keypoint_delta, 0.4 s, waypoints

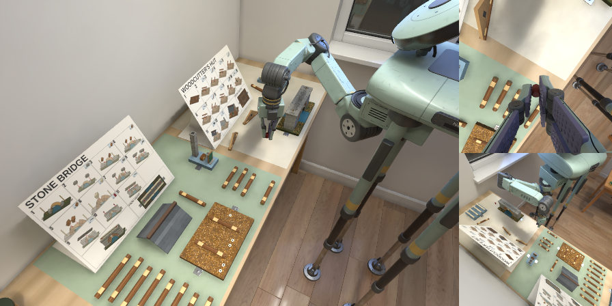R 143 722 796, 0 100 0, 100 0 5, 10. Base. Camera 887, 0 72 69, 100 0 0

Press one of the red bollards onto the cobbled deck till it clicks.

R499500500511501500490501499 B513459500
